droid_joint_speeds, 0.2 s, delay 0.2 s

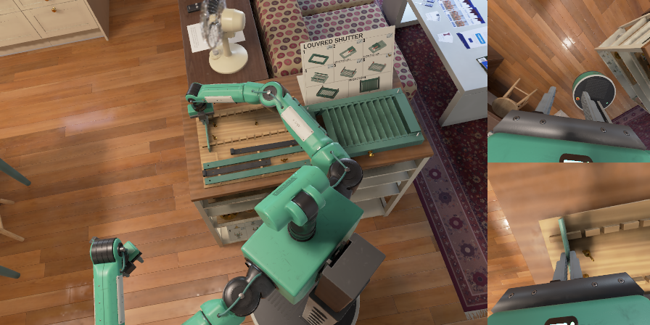R joints 93 18 -119 47 -68 73 63, 786 -221 45, -1 0 -100, -62 -79 1, 6. L joints 99 82 -78 122 -77 107 42, 424 421 269, 0 0 -100, -1 -100 0, 52. Torso joints 610. Base. Camera -121 289 1504, 38 -28 -88, -73 -67 -10

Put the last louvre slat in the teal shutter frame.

[0.13, 0.06, 0.02, 0.11, 0.01, 0.09, 0.04, 1.00, 0.00, 0.01, 0.00, 0.01, 0.00, 0.00, 0.00, 0.53, 0.000, 0.000, 0.000, 0.00]
